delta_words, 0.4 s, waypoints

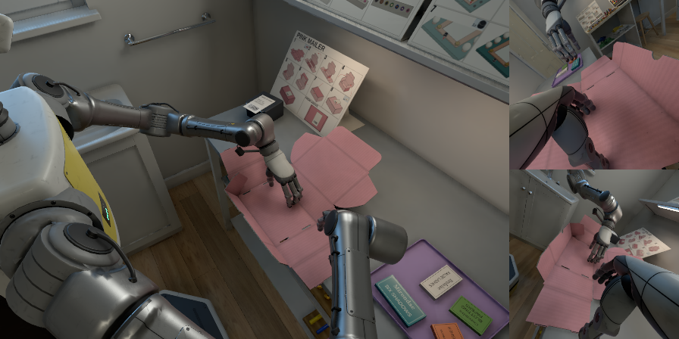R 150 734 445, -2 100 7, -28 -8 96, 91, tips 10 -2 133, 25 105 135, 7 104 136, -11 106 131. L 30 819 695, 2 100 -1, -61 2 79, 90, tips 10 2 133, 25 -104 135, 6 -104 135, -11 -105 131. Base. Camera 1637, -5 71 70, 100 7 0

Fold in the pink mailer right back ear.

R right 53 down 6 near 45 tipaway 1 cw 3 open 1t500500500i500500500m502499500r500500500 L left 2 down 8 away 1 tipleft 1 open 3t500500501i500500500m500496501r500500500 B500500500
